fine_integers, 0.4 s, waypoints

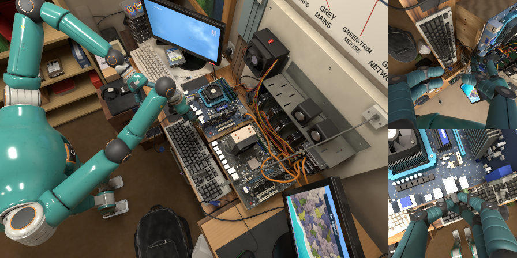R 681 14 976, 37 -8 -92, -17 -99 2, 0, tips 0 -5 142, 12 16 147, -12 1 145. L 552 107 1003, 43 -64 -63, 81 -4 59, 30, tips 0 24 130, 12 -23 131, -12 -23 131. Base. Camera 531 -395 1776, 16 38 -91, 94 -34 2
68145,1405,97647,30254,-2511,5978,0,0,-491,14227,1152,1632,14724,-1152,143,14513,55159,10706,100328,17963,13652,-595,2982,0,2397,12980,1152,-2277,13075,-1151,-2312,13085,0,0,0

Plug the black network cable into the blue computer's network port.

69180,1515,97588,30296,-2419,6019,0,0,2710,11798,1151,-2001,12739,-1152,-2642,12666,55367,10723,100238,17991,13658,-604,2978,0,2353,12973,1152,-2237,13066,-1151,-2272,13077,0,0,0
